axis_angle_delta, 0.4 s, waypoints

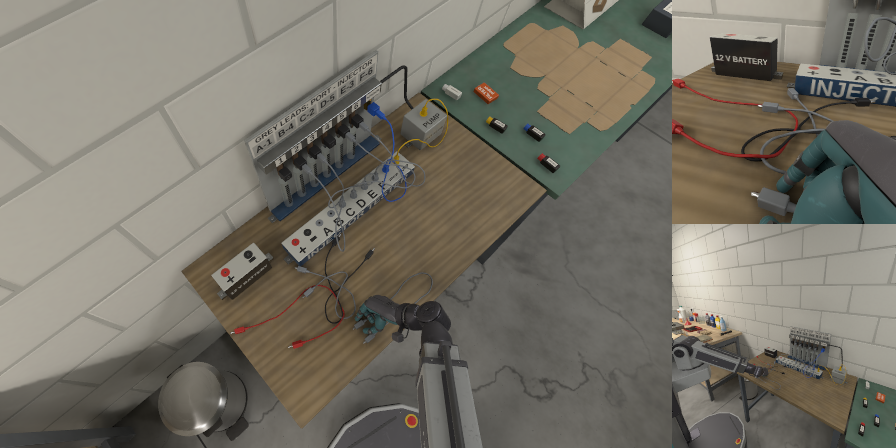R 513 -122 796, -4 57 -82, 100 9 1, 10, tips 15 27 122, 15 68 123, 6 36 86, -9 31 78, -18 32 70. Base. Camera 339 40 1949, 38 -20 -90, -50 -87 -2

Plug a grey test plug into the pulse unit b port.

position: 0.0 0.0 -0.2; gripper: 0.2; thumb: 0.0 0.5 0.0; index: 0.1 -0.6 -0.1; middle: 0.0 0.0 0.0; ring: 0.0 0.0 -0.1; little: 0.0 0.0 0.0
base: 0.0 0.0 0.0
